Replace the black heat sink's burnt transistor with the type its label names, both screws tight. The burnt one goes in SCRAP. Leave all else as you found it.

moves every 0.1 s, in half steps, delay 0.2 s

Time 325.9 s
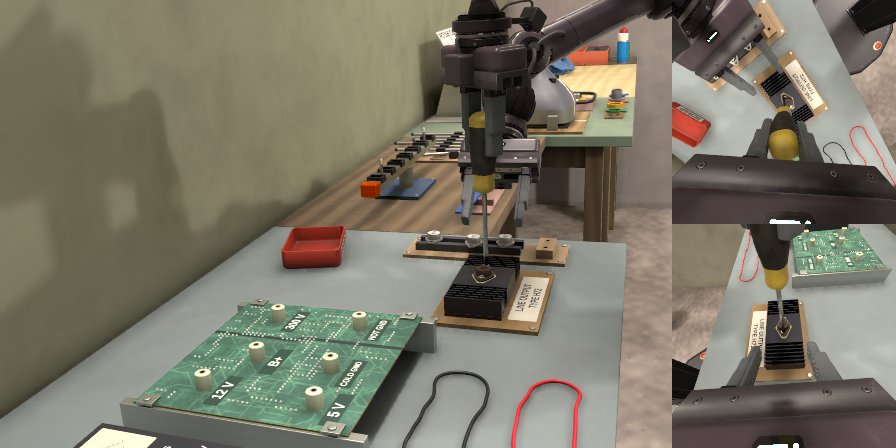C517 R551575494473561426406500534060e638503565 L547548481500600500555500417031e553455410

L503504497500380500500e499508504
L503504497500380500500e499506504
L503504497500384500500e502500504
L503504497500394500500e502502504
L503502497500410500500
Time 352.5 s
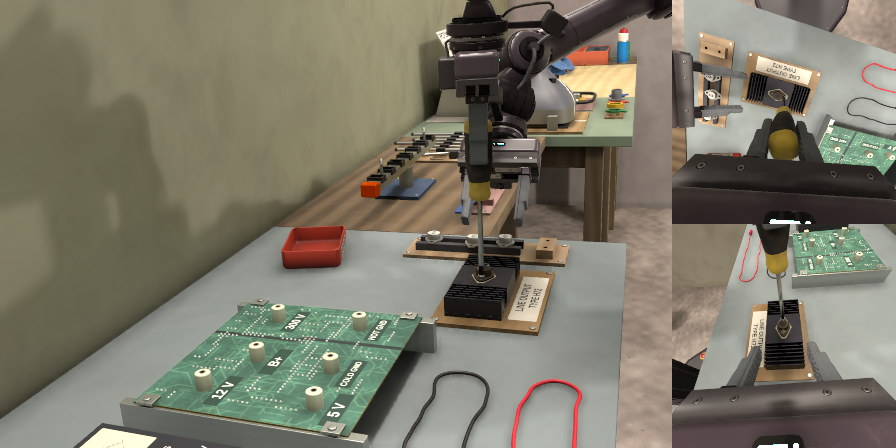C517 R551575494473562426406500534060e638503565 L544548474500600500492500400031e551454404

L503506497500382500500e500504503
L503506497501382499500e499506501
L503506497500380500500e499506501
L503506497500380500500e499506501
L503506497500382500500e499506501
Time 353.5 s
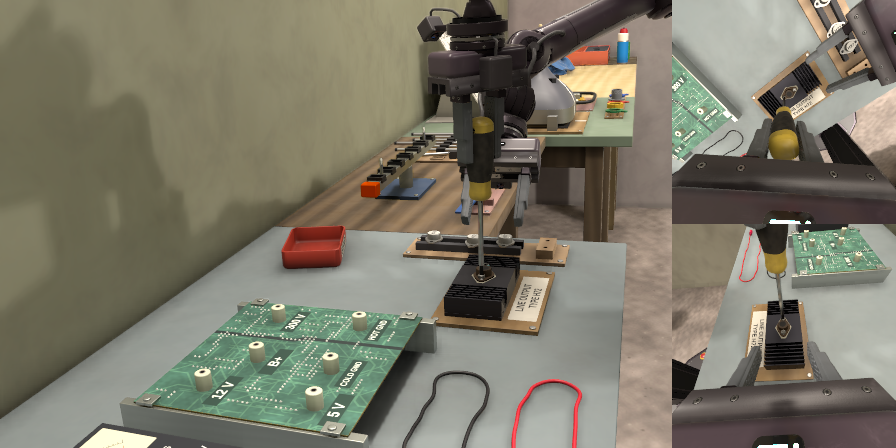C517 R551575494473561426406499534060e638503565 L544548474500600500586500551031e551454404

L503488497500534500500
L503494497501572501500
L503498497501596501500
L503498497500610500500
L503498497500616500500
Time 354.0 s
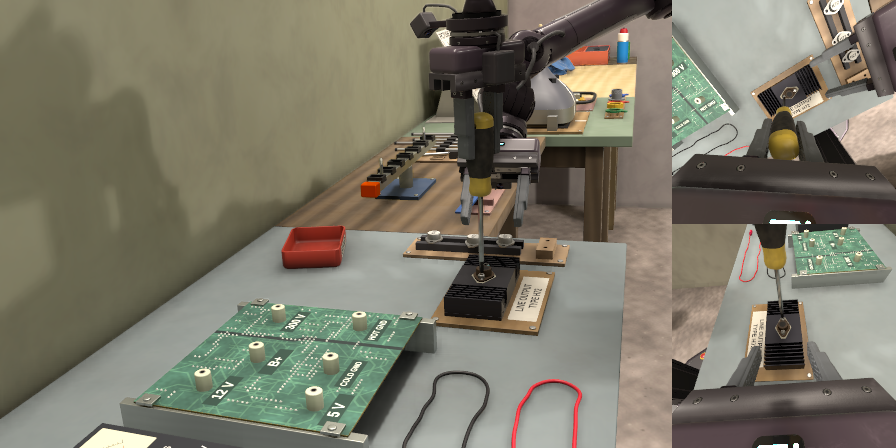C517 R551575494473561426406500534060e638503565 L544547474500600500592500539031e551453403

L501498499500616500500e516468512
L501498499500616500500
L503496497500616500500
L503498497501616501500e522466515
L500498497501616501500
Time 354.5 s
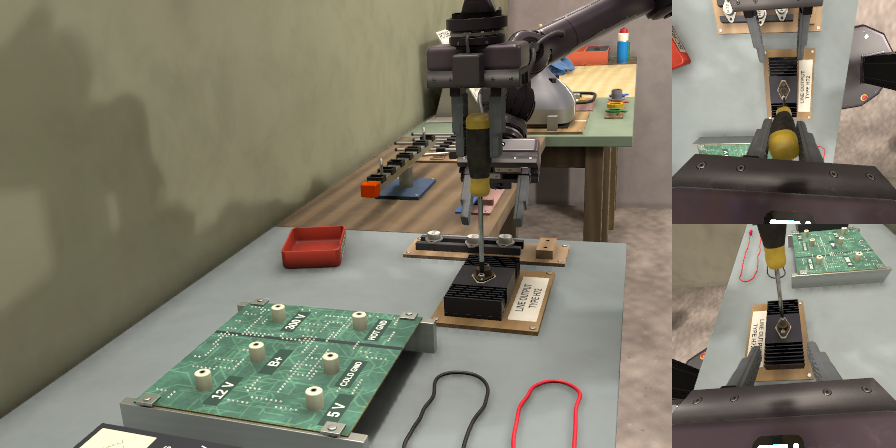C517 R551575494473561426406500534060e638503565 L544547474500600500583500444031e555446405

L500498497500616500500
L501498499500618500500
L501498499501618501500e529470522
L503498497501616501500e522478518
L503498497500616500500e507494510
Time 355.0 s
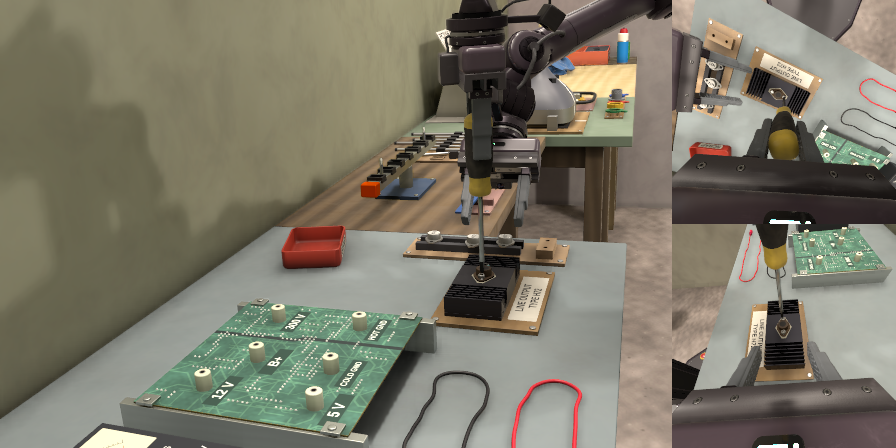C517 R551575494473561426406500534060e638503565 L544547474500600500485500401031e561438409

L503498497500616500500e500502506
L500498497500616500500e502502504
L500498497500616500500e502502504
L503498497500616500500e499504504
L503498497500614500500e497504503
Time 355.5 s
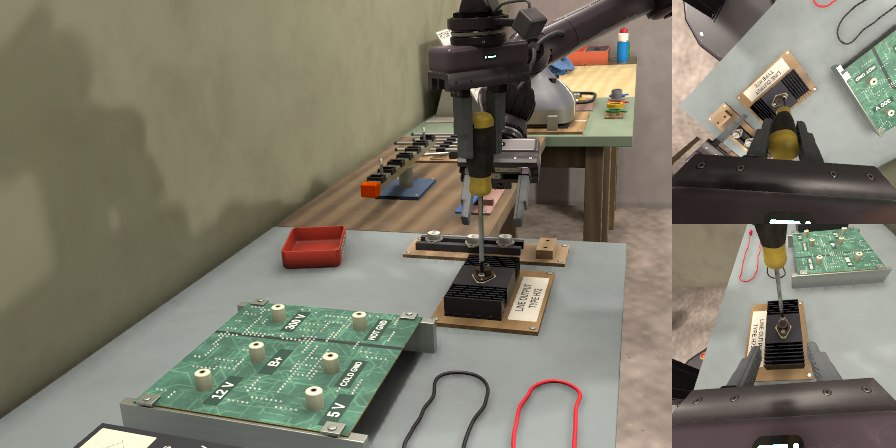C517 R551575494473562426406500534060e638503565 L544547474500600500404500471031e564434411

L503498497500604500500e494508500
L501500499500586500500e491512497
L501508499500552500500
L503514497500512500500
L503510497500466500500
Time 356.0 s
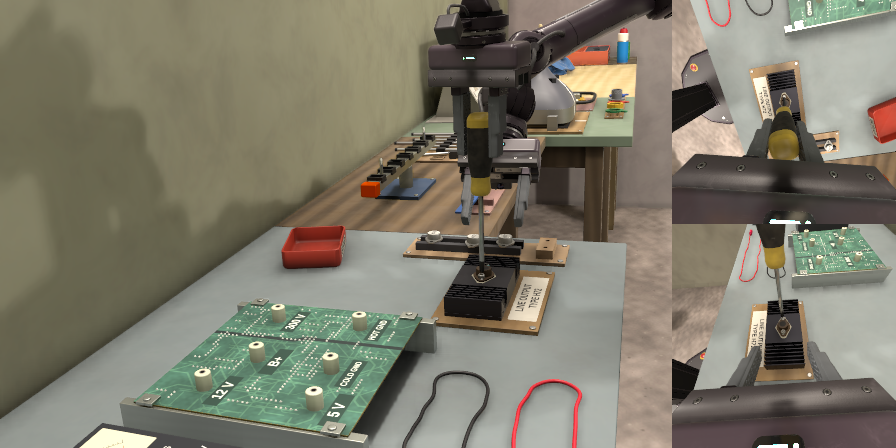C517 R551575494473561426406500534060e638503565 L544547474500600500427500568031e563435411

L503506497500428500500
L501506496501402499500
L501506496501386499500
L501506496501382499500
L503506497500382500500
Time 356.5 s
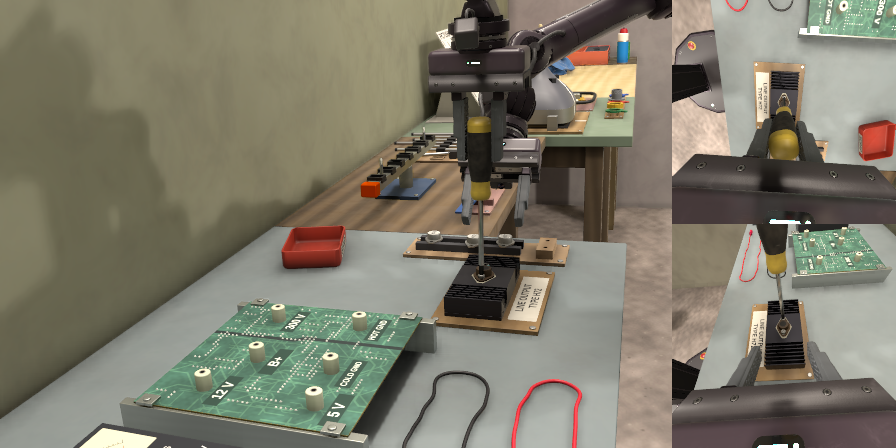C517 R551575494473561426406500534060e638503565 L544548474500600500402500520030e558441408

L503506497500382500500
L503506497500380500500
L501506496501380499500e486530492
L501506496501382499500
L503506497500382500500
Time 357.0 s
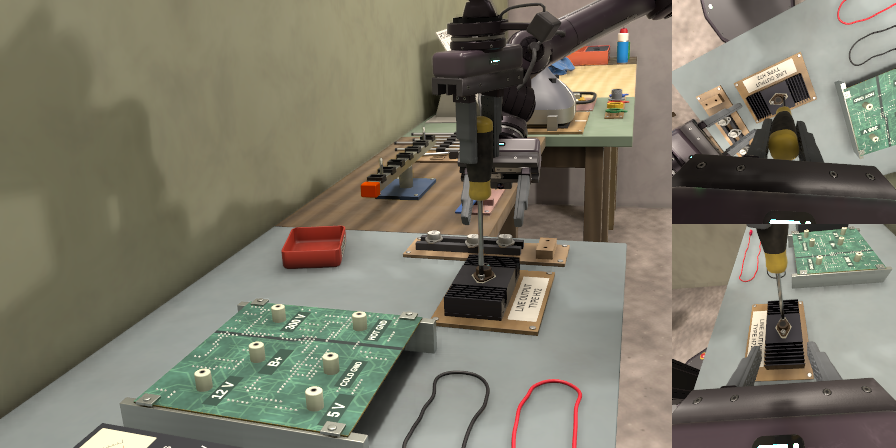C517 R551575494473561426406500534060e638503565 L544548474500600500440499420030e553450405

L503506497500380500500e490528499
L503506497500380500500e496512499
L503506497500382500500e499506501
L503506497500382500500e502500504
L503506497500380500500e500504503
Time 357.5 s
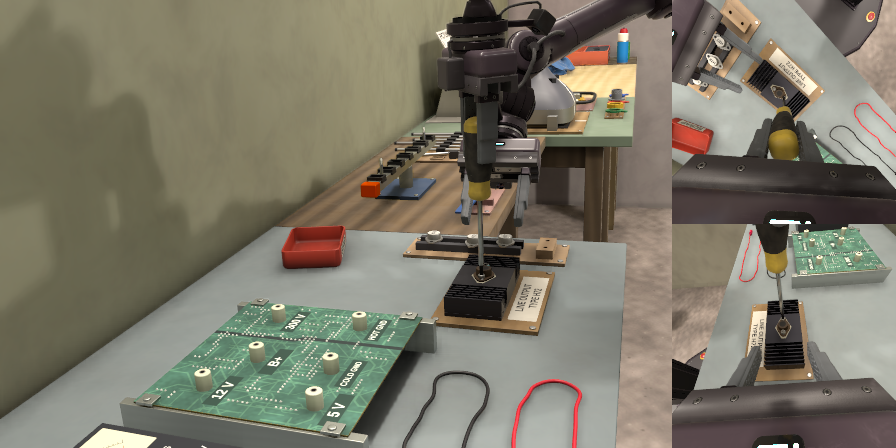C517 R551575494473562426406500534060e638503565 L544548474500600500546500411030e551455404

L503506497500382500500e499506501
L503506497501382499500e499504501
L503506497501380499500e499506501
L503506497500384500500e500502503
L503506497500394500500
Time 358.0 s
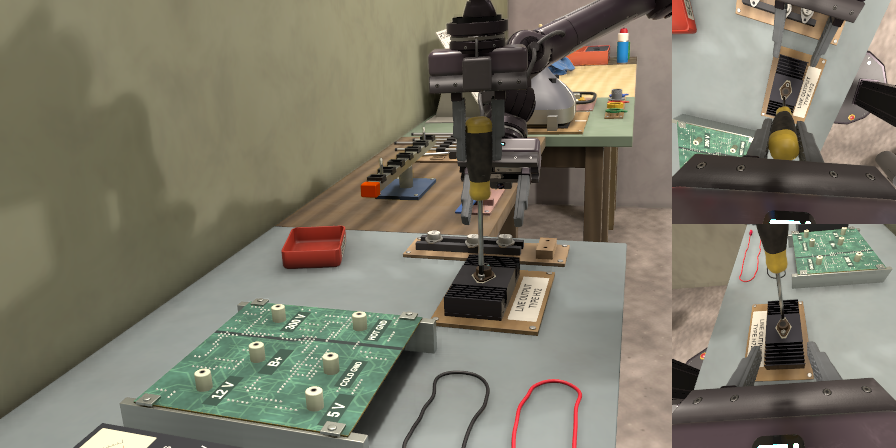C517 R551575494473562426406500534060e638503565 L544548474500600500600500491030e551454404

L503506497500410500500e493522496
L503506497501446499500
hold
hold
L503506497500498500500
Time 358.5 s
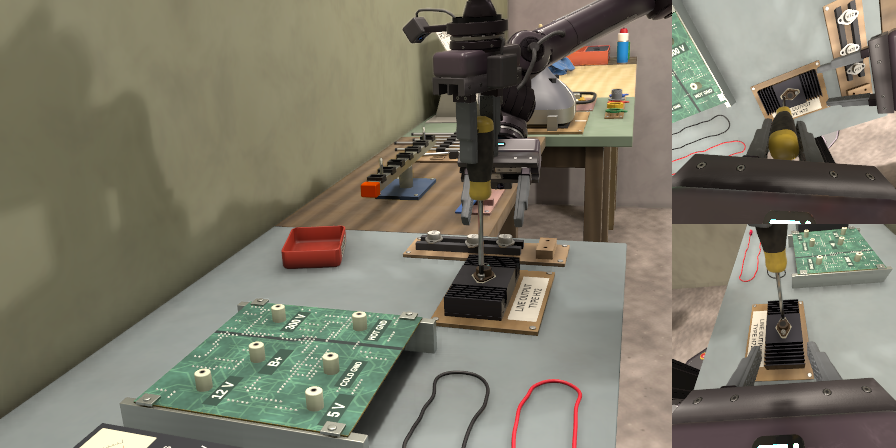C517 R551575494473561426406500534060e638503565 L544548474500600500572500569030e550456404

hold
hold
L503496497e503492500
L503488497501506499500e507478501
L503488497500536500500e511468505
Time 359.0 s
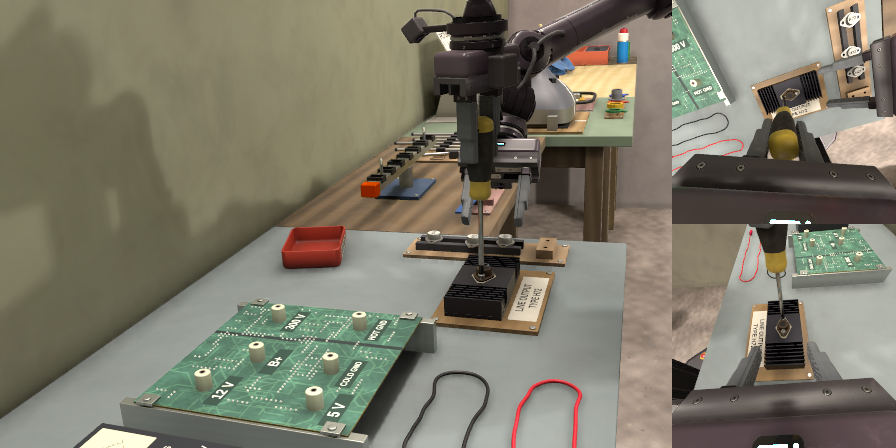C517 R551575494473561426406500534060e638503565 L544548474500600500571500570030e550457404

L504494498501572501500e513468510
L503498497500598500500
L501498496500610500500
L500498497500614500500
L501498499500616500500
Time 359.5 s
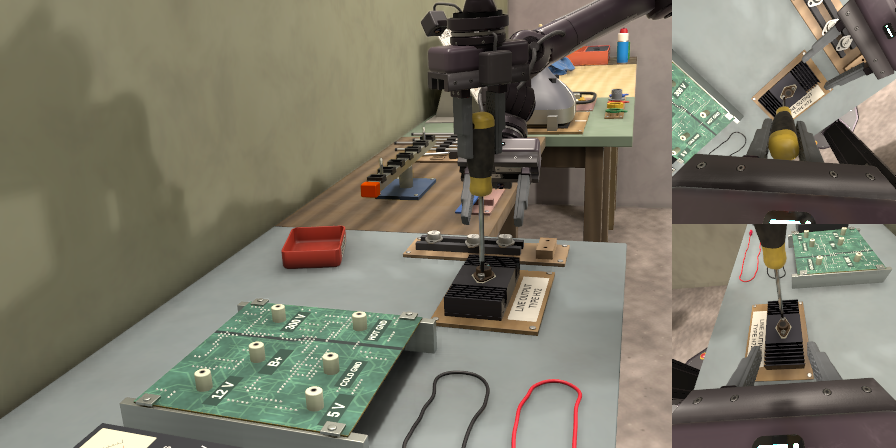C517 R551575494473561426406500534060e638503565 L544547474500600500596500528030e553449405

L501498499501618501500
L503498497501616501500e522470515
L503496497500616500500
L503498497500616500500
L501498499500616500500e525472520
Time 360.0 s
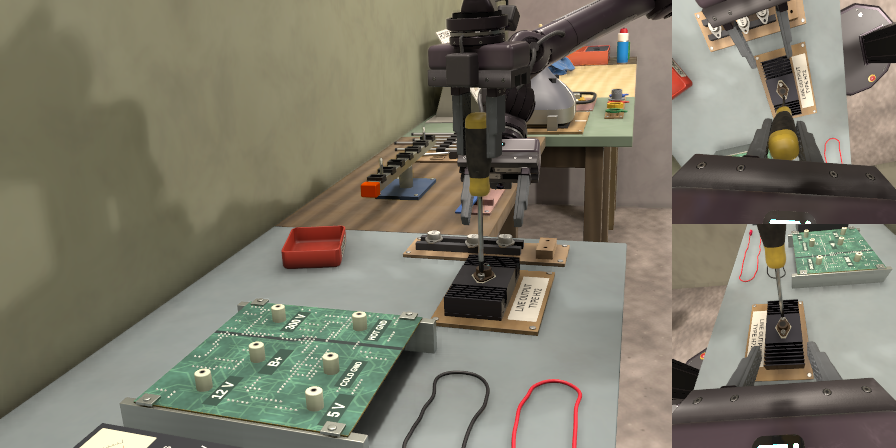C517 R551575494473561426406500534060e638503565 L544547473500600500559500419030e559439408

L501498499500616500500
L500498497501616501500e516484515
L503498497501616501500e504498504
L501498496500616500500e500504503
L500498497500616500500e499504504
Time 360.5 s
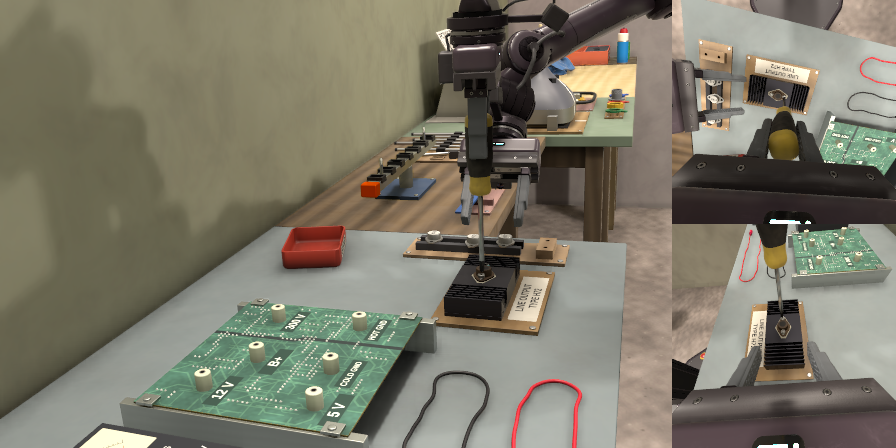C517 R551575494473561426406500534060e638503565 L544547474500600500463500407030e564434411

L501498499500616500500e497504503
L501498499500616500500e497506503
L501498499500618500500e497506503
L503498497500616500500e503500506
L503498497500604500500e497504503
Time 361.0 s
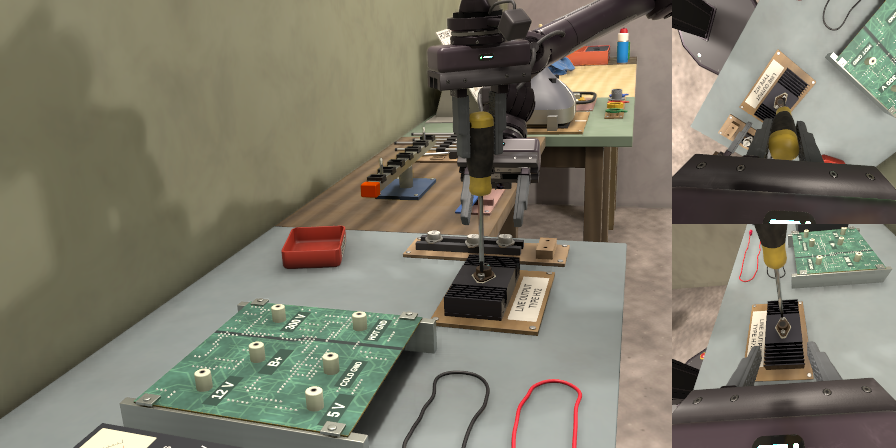C517 R551575494473561426406500534060e638503565 L544547474500600500400500492030e564434411

L503500497500586500500e493510499
L500508497500550500500e489516500
L503514497500512500500e483524501
L501510499500466500500e477530492
L503506497501428499500
